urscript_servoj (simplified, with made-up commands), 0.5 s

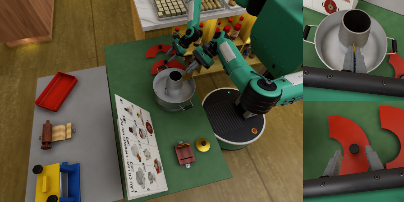R joints 88 68 -119 128 -158 59 91, 538 -327 64, 67 -4 -75, -6 -100 0, 50. L joints 99 5 -102 113 -131 98 116, 539 -68 226, 75 9 -65, 11 -99 -1, 2. Torso joints 632. Base. Camera 901 445 970, -14 -47 -87, -95 32 -2
right: servoj([1.5326, 1.1802, -2.0819, 2.2340, -2.7595, 1.0248, 1.5958])
right: rq_move(140)
left: servoj([1.7267, 0.0841, -1.7821, 1.9806, -2.2848, 1.7160, 2.0234])
left: rq_move(251)
set_torso([0.632])
set_base([0.000, 0.000, 0.0000])

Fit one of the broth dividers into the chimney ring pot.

left: servoj([1.6581, 0.0695, -1.8514, 1.9641, -2.3657, 1.6932, 2.0642])
left: rq_move(254)
set_base([0.000, 0.000, -0.0002])
